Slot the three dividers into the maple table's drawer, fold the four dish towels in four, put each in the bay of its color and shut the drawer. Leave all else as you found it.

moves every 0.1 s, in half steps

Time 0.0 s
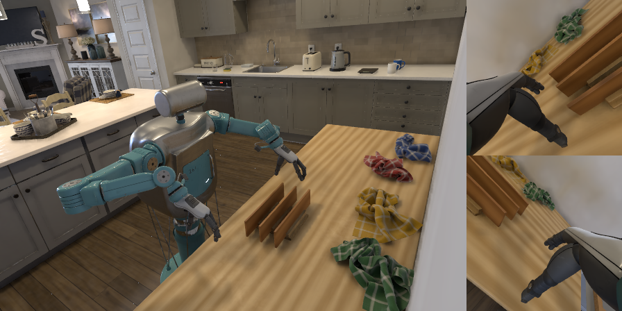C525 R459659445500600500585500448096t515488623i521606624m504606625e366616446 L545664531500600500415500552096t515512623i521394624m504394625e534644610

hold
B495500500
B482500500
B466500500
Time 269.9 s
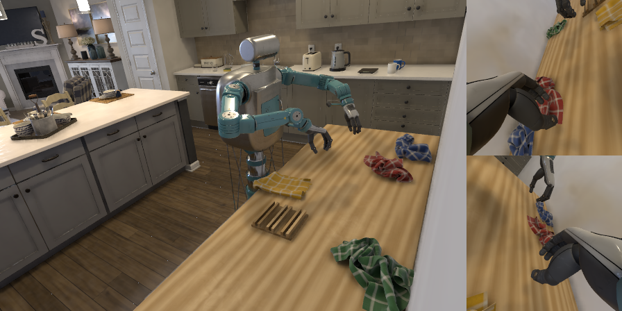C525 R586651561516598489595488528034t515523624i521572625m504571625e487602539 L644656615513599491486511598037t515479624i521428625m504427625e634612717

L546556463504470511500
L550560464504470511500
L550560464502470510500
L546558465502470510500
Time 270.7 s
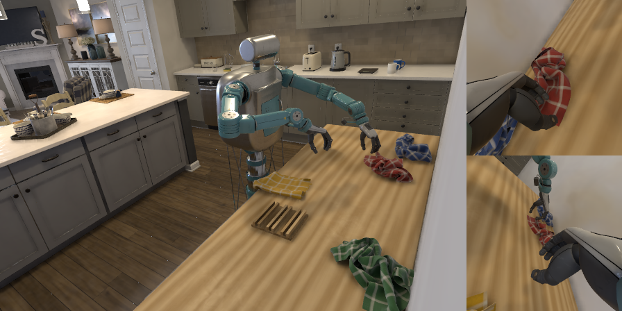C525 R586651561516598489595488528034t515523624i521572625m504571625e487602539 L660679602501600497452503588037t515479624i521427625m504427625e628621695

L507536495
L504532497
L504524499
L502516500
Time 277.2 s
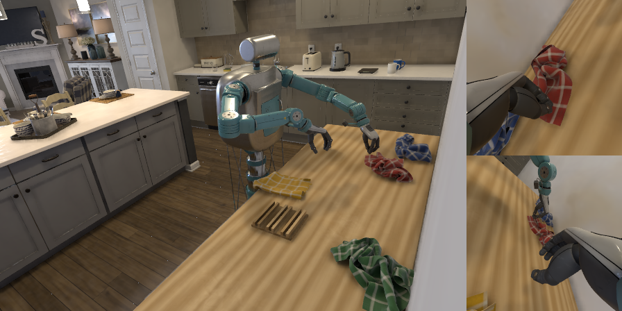C525 R586651561516598489595488528034t515523624i521572625m504571625e487602539 L661680602502600498451503587000t514456624i521449626m504452624e627622693

Lt501496499i500504499m500499501
Lt501499499i500502499m500498501
hold
Lt500499499i500501499
hold
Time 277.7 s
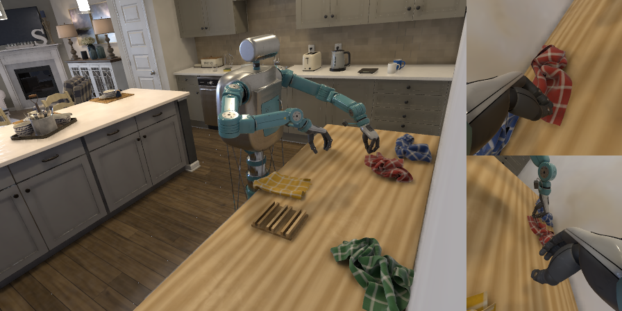C525 R586651561516598489595488528034t515523624i521572625m504571625e487602539 L661680602502600498451503587000t514460624i522451625m504451625e627622693

Lt501496499i501499500m500501500
hold
hold
Lt501497499i500498500
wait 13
Li501497501
Lt500497499
Li501498500
hold
Li500499500
Lt501497499
hold
hold
hold
Lt500499499i501493502m500498500
L500502500t500508500i502488502m500489501
L498504498502500502500t500519501i502478502m500484501
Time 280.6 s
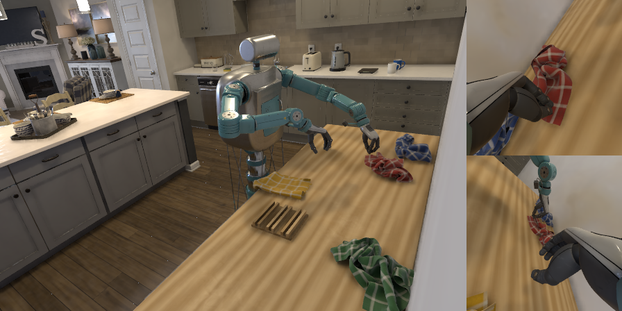C525 R586651561516598489595488528034t515523624i521572625m504571625e487602539 L661680602502600498451503587000t514460624i522449626m504450625e627622693

L498506498t501522500i501477500m500482500
L497506496502500502500i499483498
L495508497502500502500i498491498m500490499
L495506497502500502500t500502500m500494500
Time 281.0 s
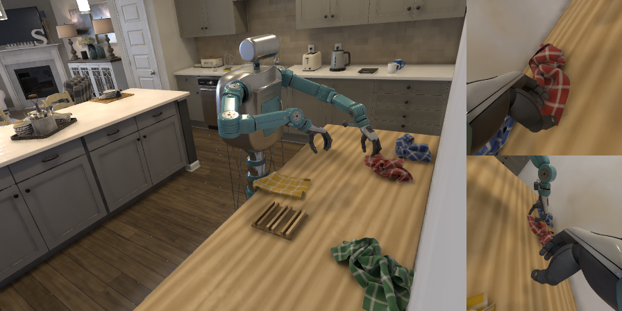C525 R586651561516598489595488528034t515523624i521572625m504571625e487602539 L660681601500600500451500587039t514481624i522425626m504430625e627622691

L498506498
L500504498502500500500i500501500
L500504500i500501500
Lt501499500
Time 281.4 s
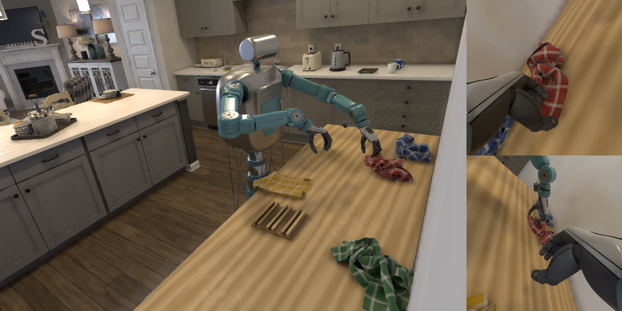C525 R586651561516598489595488528034t515523624i521572625m504571625e487602539 L660682601500600501451499587041t514482624i522425626m504426625e626623690

hold
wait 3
L500504500
L500508500
L500514500
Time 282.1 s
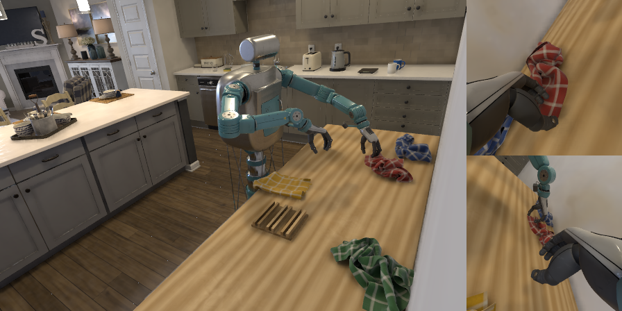C525 R586651561516598489595488528034t515523624i521572625m504571625e487602539 L660683601500600501451499587040t515481624i522425626m504426625e626623690

L500516500
L500516500
L500510500
hold
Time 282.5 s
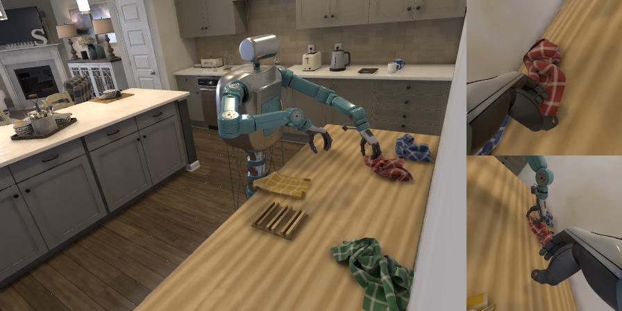C525 R586651561516598489595488528034t515523624i521572625m504571625e487602539 L660686601500600501451499587040t515481624i522425626m504426625e625624689

L500502500
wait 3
L500502500
L500506500i499501499
hold
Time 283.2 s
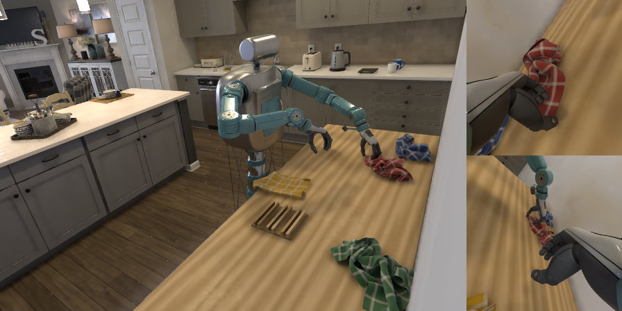C525 R586651561516598489595488528034t515523624i521572625m504571625e487602539 L660686601500600500451500587040t515481624i521426625m504426625e625624689

Li499500500
L500506502
L498506502502500502500
hold
L500508502m501499500
Li501500500
hold
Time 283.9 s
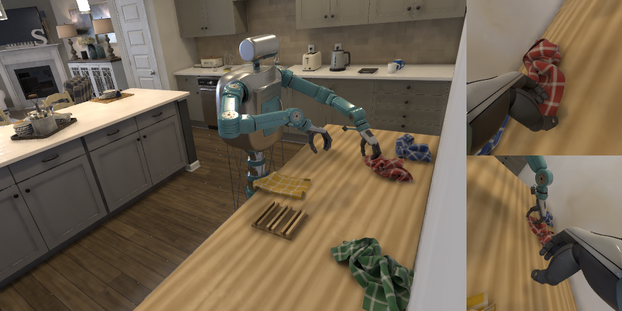C525 R586651561516598489595488528034t515523624i521572625m504571625e487602539 L660686601500600501451499587040t515481624i521426625m504426625e625624689

Lm500499501
Lt500498501i500502501m500502501
Lt500496500i500504500m500504500
Lt500495500i500504500m500505500
Lt500495500i500506500m499505500
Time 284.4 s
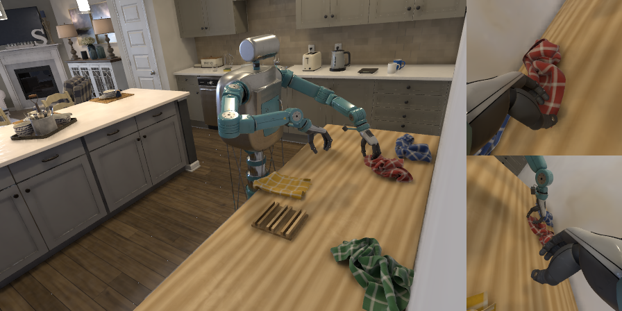C525 R586651561516598489595488528034t515523624i521572625m504571625e487602539 L660686601500600500451500587033t515477624i521429625m505430625e625624689

Lt500496500m499505500
Lt500496500i500505500m500505500
Lt500496500i500506500m500505500
Lt500496500m500505500
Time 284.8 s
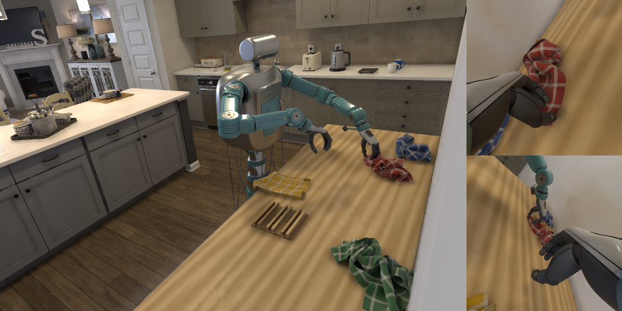C525 R586651561516598489595488528034t515523624i521572625m504571625e487602539 L660686601500600500451500587022t515473624i521434626m504436625e625624689

Lt500496500i500506500m500505500
Lt500496500i500506500m500505500
Lt500496500i500506500m500505500
Lt500495500i500506500m500505500
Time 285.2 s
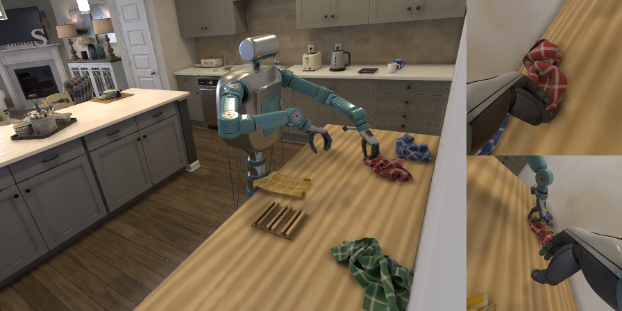C525 R586651561516598489595488528034t515523624i521572625m504571625e487602539 L660686601500600500451500587012t516468625i521441626m504442625e625624689

Lt499495500i500506500m500505500
Lt499495500i500506500m500505500
Lt500495500i500507500m500506500
Lt500495500i500507499m500506500
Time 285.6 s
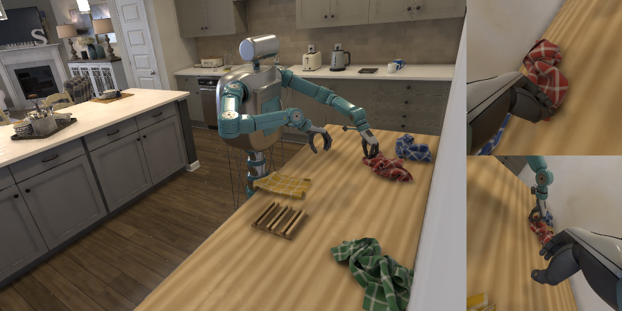C525 R586651561516598489595488528034t515523624i521572625m504571625e487602539 L660686601500600501451499587001t515463625i521447626m504448626e625624689

Lt500494499i500507498m500506499
Lt500492499m500505499
L499508504t501490497i499507497m500503498
Lt501483494i499511496m501505497
Lt502478491i498515494m501507496
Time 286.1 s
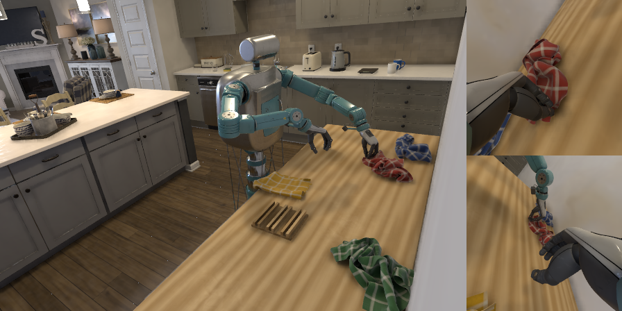C525 R586651561516598489595488528034t515523624i521572625m504571625e487602539 L660686601500600501451499587000t515463625i522449626m504450625e625624689

Lt502478492
L500508502
hold
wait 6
R502500500t500497500i500503500m500503500 L501504504
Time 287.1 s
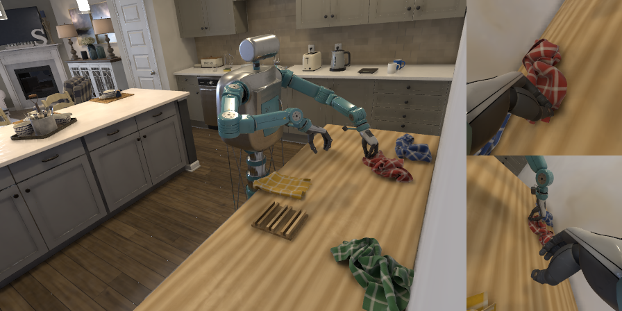C525 R586650561516598489595488528034t515523624i521572625m504571625e487602539 L660686601500600501451499587000t513463625i518450625m504451625e625624688

R504500499502502500500 L501498504
R504498497504504499500 L500486502
R503496495506504497500 L502472500
R505496495506506497500 L500462500
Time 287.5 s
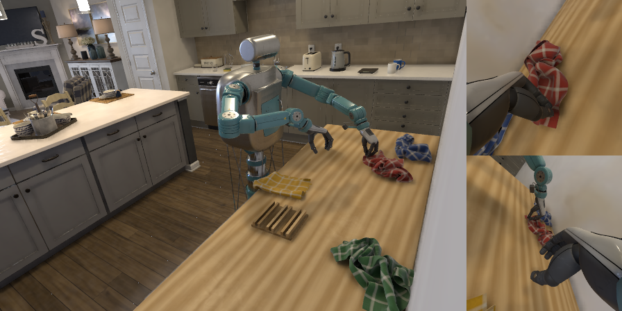C525 R587650560517598491596486526039t515520624i521574625m504574626e487602539 L660683601500600502451498587000t513464626i518451625m504452624e626623690

R507496495507508497500 L500458498498500498500
R511494494509508494500 L498452498497502496500
R511492492511510494500 L498446498497502496500
R513490491515514493500 L495440497497504494500
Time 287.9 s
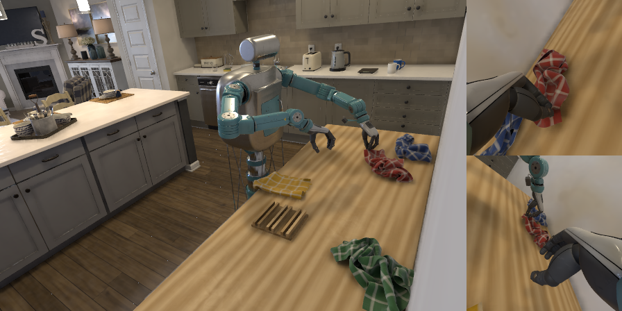C525 R589649559520598496596481518039t515520624i521575625m504574626e486603539 L660673601502600500452501587000t513464626i518451625m504452624e628620692

R514488489517516491500 L495436495495504493500
R516486487519518490500 L495428495494504491500
R518484486522520490500 L493420493494506489500e515468513
R520484486524520487500 L493416493491506487500e515466513
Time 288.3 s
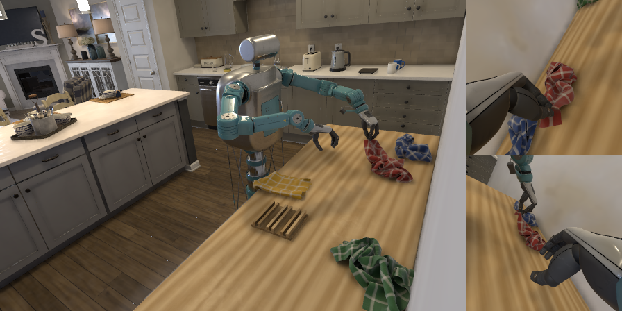C525 R593646557527596507596473502040t515520624i521575625m504574626e486604540 L659658600509600495455508589000t514464626i518450625m504452624e631615695

R522484486524522487500 L491416494491506487500e512468512
R522484486524522487500 L491414494491506487500
R520484488524522487500 L490412492493508487500
R520482488524524487500 L493412493493508487500
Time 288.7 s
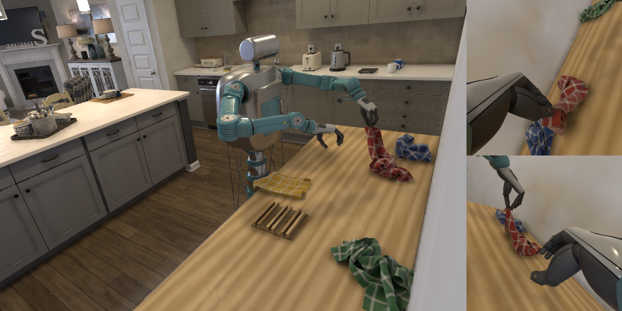C525 R598642555538591519592466482040t515520624i521575625m504574626e485606540 L657639598518598488461518590000t514463625i518450625m504452624e633608697

R518482488524524487500 L493412493491506487500
R517482491524522487500 L493412493491506487500
R513482493524522487500 L493414495493506485500
R509482496524522487500 L491412496493506485500e504460501
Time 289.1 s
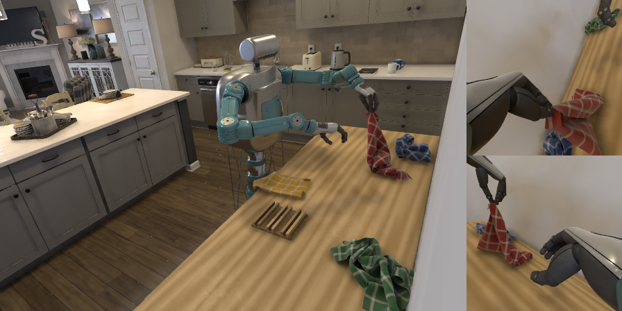C525 R602638553550582527584463460040t515520624i521575625m504574626e485609541 L656620596527595482467527591000t514463625i518450625m504452625e635601697

R506482499522522488500 L491412496493506487500e504456499
R505482503522522488500 L493412497493506487500
R503482506522522488500 L493414497495506487500
R501480508522520488500 L493412497495504487500
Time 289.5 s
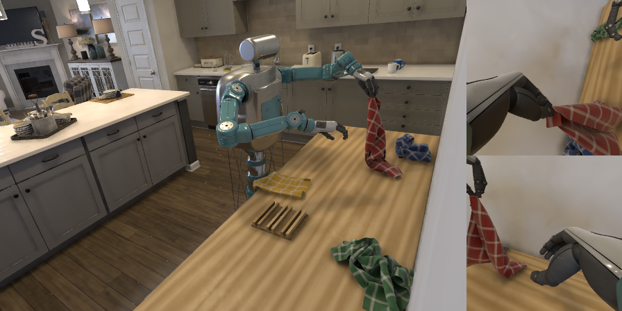C525 R603633553561573531572464441040t515520624i521575625m504574626e484614542 L654602596536590476474534591000t514463625i518450625m504452625e635592697

R498478509522520488500 L493412497493504487500
R498480509522520490500 L493412497493506485500
R498480509522520490500 L493412497495506485500
R498480511522520488500e502522510 L492412500495504487500
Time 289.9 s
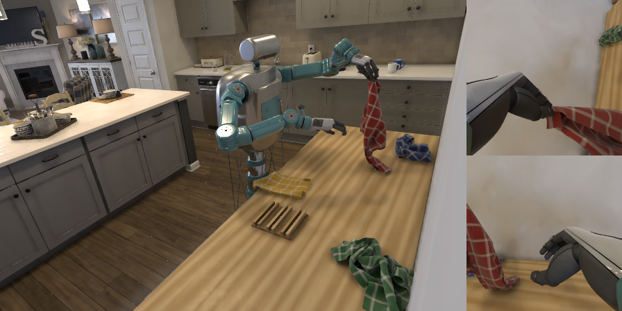C525 R603628555572562533560469426040t515520624i521575625m504574626e483620544 L653582595544585471482540590000t514462625i518450625m504453624e634584695

R498480511522522488500 L494412499493504487500
R498480511522522488500 L494412499493504485500
R500480510522520490500e505520507 L493414497495506485500e488454492
R500480508522520490500e514528512 L493414497495506487500e486452492
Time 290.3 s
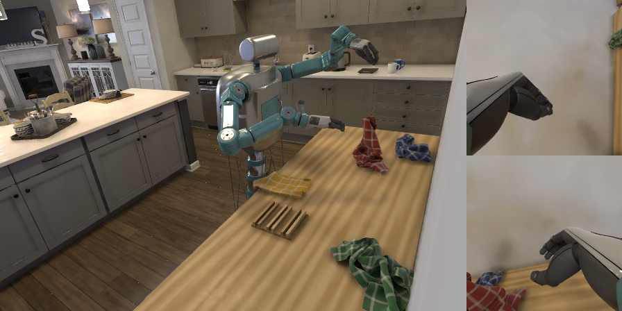C525 R603623557582550530545478413040t515520624i521575625m504574626e485624546 L652563594551579466489545588000t513459625i518452625m504453624e632575693

R498480511522520488500 L494412499493504487500t503492497i502503498m500498500e484452493
R498482511522520488500 L494414499493504487500i502503498e484458489
R500478510522520488500 L494412499495504485500t503489497i501505498m500500499
R500480510522520490500 L494416499495504485500t503485495i500509497m501503499
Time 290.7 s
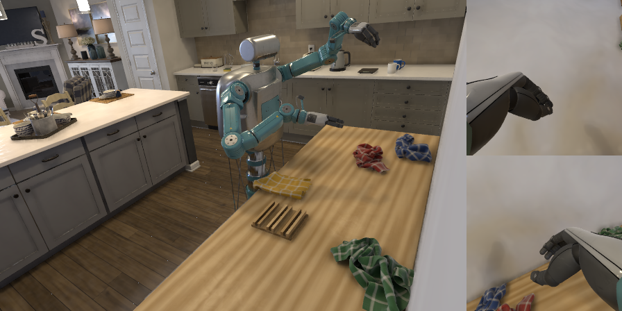C525 R603618559590537524530490405040t515520624i521575625m504574626e489631550 L651544594558572461497550587000t514458624i521450625m504451624e628565690

R498484511520518490500 L496424499493504487500t501494498i500504499m500501500
R499488506515514493500 L495444497494504491500t501498499i500502499m500500501
R501492504507508497500 L498464498497502494500t501499499i500501499m500499500
R500496502504504497500 L500484500
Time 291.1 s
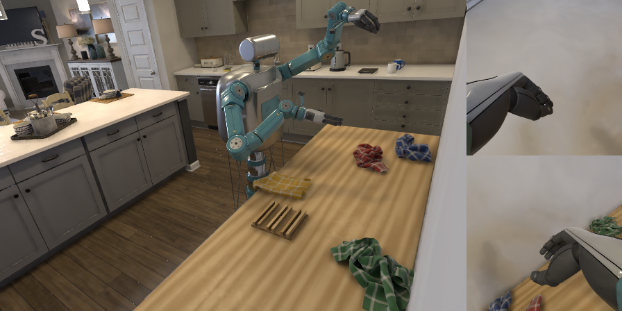C525 R603615560594530519520500402040t515520624i521575625m504574626e494636553 L650532593561566457503552585000t514459624i521449625m504451625e625560688

R500498502 L500494500t501496499m500500499
Li500502499m500501500
hold
L500504502t500497499m500500501
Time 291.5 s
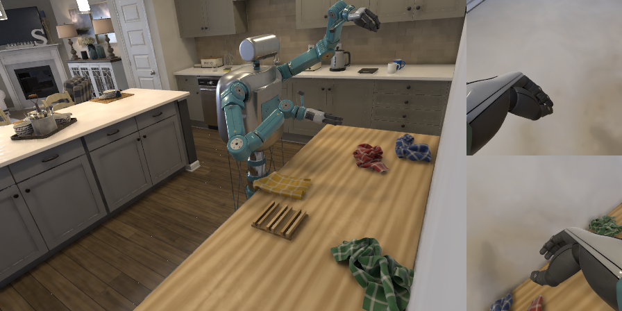C525 R603615561594529518519500402040t515520624i521575625m504574626e494636553 L650531593562566457503553585000t515458624i522449625m504451625e625559688

R500502500496498503500 L501512506502500502500t500506501i500494502m500492502
R500502500494496503500 L500526512503500504500t500520501i502478502m500475503
R502504500491490506500 L498550521503498507500t501526501i501471501m500466501
R502506498487486507500 L498570531505496513500t500527500i499474499m500475499
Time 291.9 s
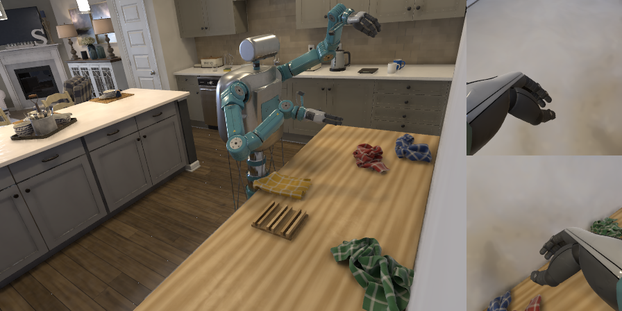C525 R603616561592532520523497403040t515520624i521575625m504574626e493635552 L650537596560568459501551586029t515474625i523431627m504429628e627563691

R502506498483486507500 L497580537507496515500t500517499m500488498
R500506498481484510500 L497584539509496515500t500508499i498494499m500496499e523536546
R500506500481484510500 L497588539509496517500m500498499
R502508498481484510500 L497588539507496517500
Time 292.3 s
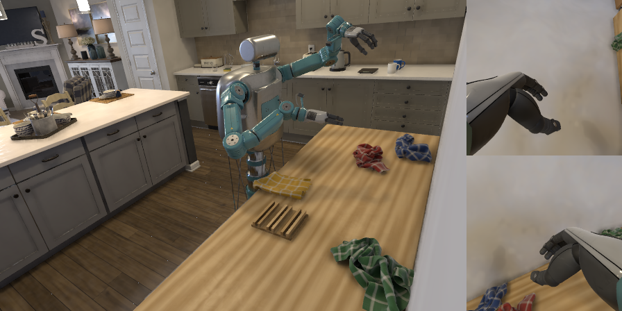C525 R603617561587541526534486407040t515520624i521575625m504574626e489630549 L649555605553577464493546588059t515490625i521416626m504416626e633571700

R502508498483484509500e485468485 L497588539507496517500
R502506500483482509500 L497588539509496517500
R500506500481484510500 L497588539509494517500
R500508498481484510500 L497588539507494517500
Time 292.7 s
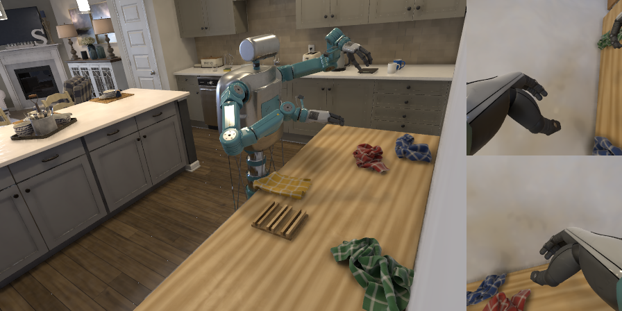C525 R603619561581551530546477414040t515520624i521575625m504574626e487624546 L648574613545584471484540590060t515490624i521416626m504415625e636581710

R502506500483484507500 L497588539507496515500
R502508500483484509500 L497588539509496515500
R502506500481484510500 L498588541509496517500
R502506500481482510500 L499588539507496517500
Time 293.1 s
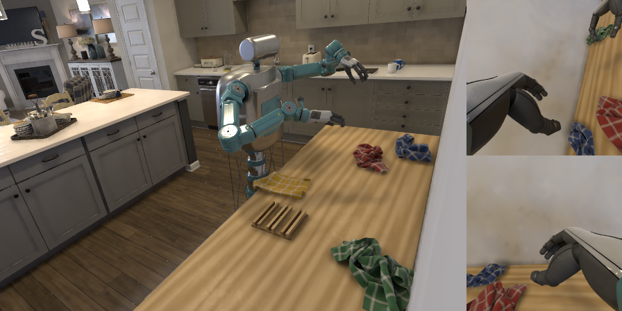C525 R603621561573560532558470424040t515520624i521575625m504574626e486620544 L647593622536590477477533592060t515490624i521416626m504415625e636590719

R502506500481482510500 L499588539507496517500e493530548
R502506500483484509500 L497588539509496515500
R500508500483484509500 L498588541509496515500
R500508500481484510500 L497586539507496515500
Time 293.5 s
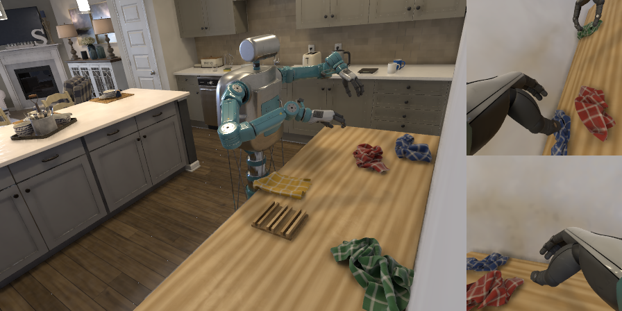C525 R603623561565569532569465436040t515520624i521575625m504574626e486615542 L647612631527595483471525593060t515490624i521416626m504415625e634597730

R502506500483484507500 L497584537507496515500
R502506500485486507500 L499578535507496515500
R502504502489490506500 L499558527506496511500
R502502500493494503500 L499538516503498507500
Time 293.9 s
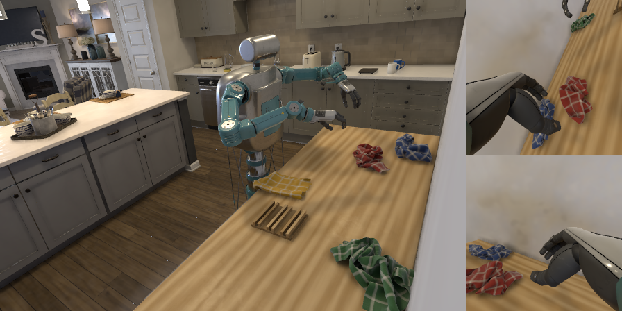C525 R603624561558576530576463447040t515520624i521575625m504574626e487612541 L646628638518598488466517593060t515490624i521416626m504415625e632602737

R500502500496496503500 L499518506
hold
L500500500
hold
L500500500500498500500t500503500i500497500m500497500
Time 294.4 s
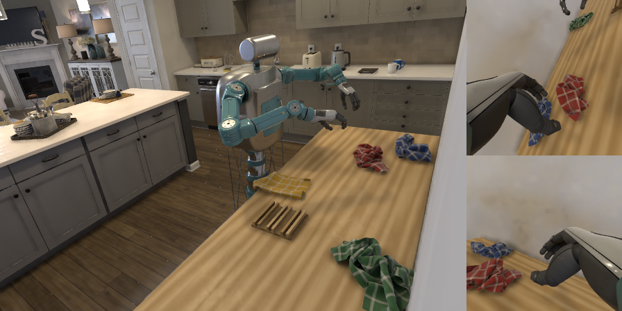C525 R603625561556577530578463449040t515520624i521575625m504574626e487611541 L646631639516598489466516593060t515490624i521416626m504415625e631603738

L504508497500494500500t500504500i500496500m500496500
L507518493500490502500t500504500
L512534488501482506500
L517548483501474508500
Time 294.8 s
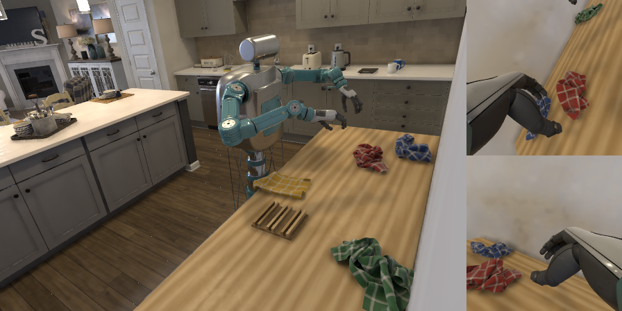C525 R603625561556577530578463449040t515520624i521575625m504574626e487611541 L648636637514599491456515589067t515494624i521412626m504412625e632605736

L519556480503468507500
L521558480503466507500e505526462
L521560480501466508500e503524461
L520560478501466508500e502526459
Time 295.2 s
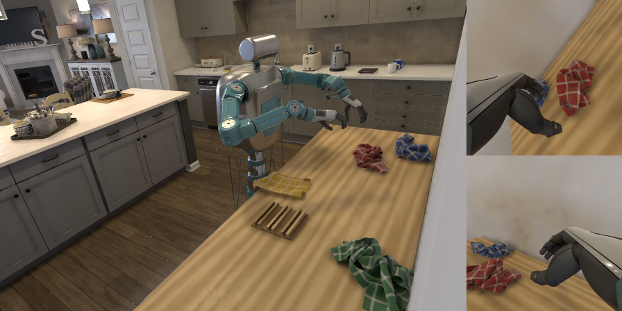C525 R603625561556577530578463449040t515520624i521575625m504574626e487611541 L652649633509599496435510575067t515494624i521412626m504412625e633611728

L520560478501466508500
L521560480501468508500
L521558480501468508500
L519560480501468508500
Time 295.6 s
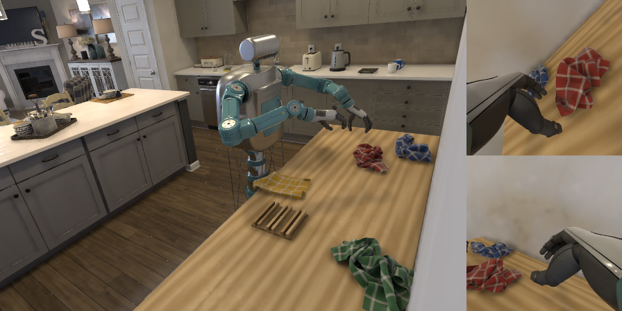C525 R603625561556577530578463449040t515520624i521575625m504574626e487611541 L656661629503600499418504557067t515494624i521412626m504412625e632617718

L517558483501472506500
L514556487501478504500
L511552492501486504500
L507548495500492502500
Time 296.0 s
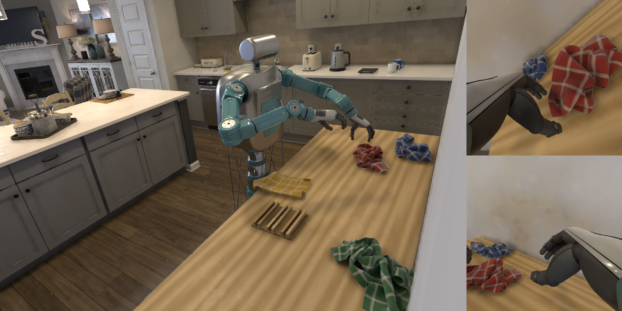C525 R603625561556577530578463449040t515520624i521575625m504574626e487611541 L659673626500600500411500545067t515494624i521412626m504412625e630623711

L503546495
L504546497
L502544498e493512495
L502542500e495508495
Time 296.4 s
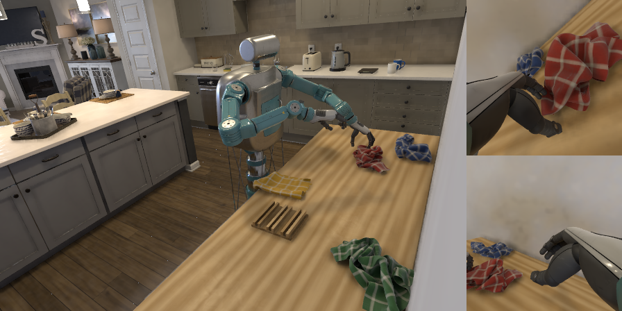C525 R603625561556577530578463449040t515520624i521575625m504574626e487611541 L659683625500600500410500544067t515494624i521412626m504412625e628627709

L502532500e495508497
L502520500
hold
hold
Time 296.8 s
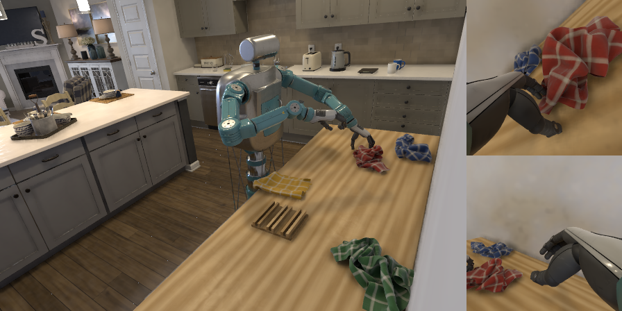C525 R603625561556577530578463449040t515520624i521575625m504574626e487611541 L660686625500600499410501544067t515494624i521412626m504412625e627628709

Li500499499
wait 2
Lt500497500i500503500m500503500
Lt500495500i500507500m500505500
L500502500i500507501m500505500
Lt500496500i500506501m500505500
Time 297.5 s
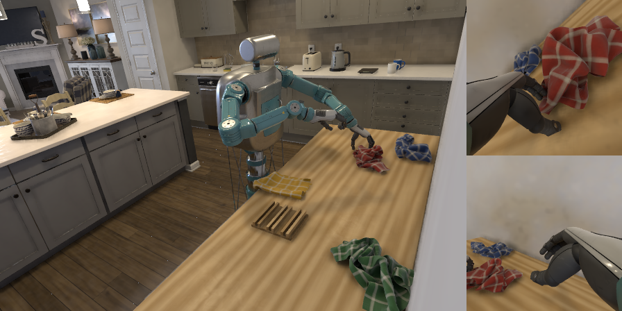C525 R603625561556577530578463449040t515520624i521575625m504574626e487611541 L660686625500600499410501544060t515491624i521416625m504416625e627628709

Lt500496500i500506500m500505500
Lt500496500i500505500m500505500
Lt500496500i500505500m500505500
Lt500496500i500505500m500505500
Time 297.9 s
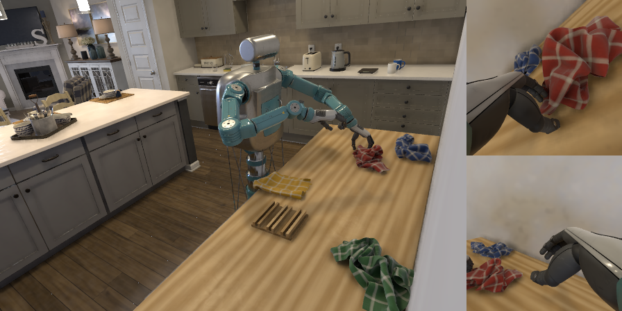C525 R603625561556577530578463449040t515520624i521575625m504574626e487611541 L660686625500600499410501544051t515487624i521420625m504422625e627628709

Lt500496500m500505500
Lt500496500i500505500m500505500
Lt500496500i500505500m500505500
Lt500496500i500505500m500505500
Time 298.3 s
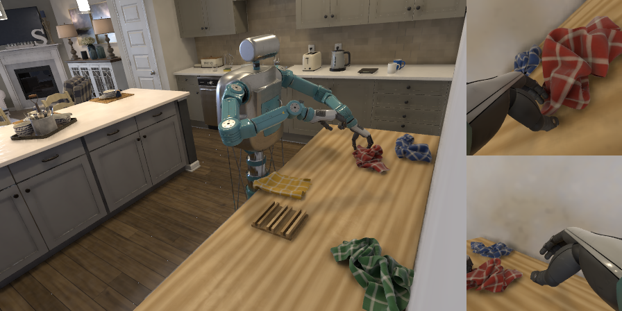C525 R603625561556577530578463449040t515520624i521575625m504574626e487611541 L660686625500600499410501544041t515482624i521424625m504428625e627628709

Lt500496500i500505500m500505500
Lt500496500i500505500m500505500
Lt500495500i500505500m500505500
Lt500495500i500505500m500505500
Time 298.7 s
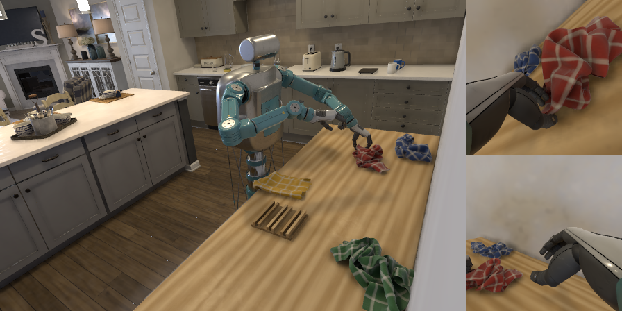C525 R603625561556577530578463449040t515520624i521575625m504574626e487611541 L660686625500600499410501544032t515478625i521428626m504433625e627628709

Lt500495500i500506500m500505500
Lt500495500i500506500m500505500
Lt500495500i500506500m500505500
Lt500495500i500506500m500505500
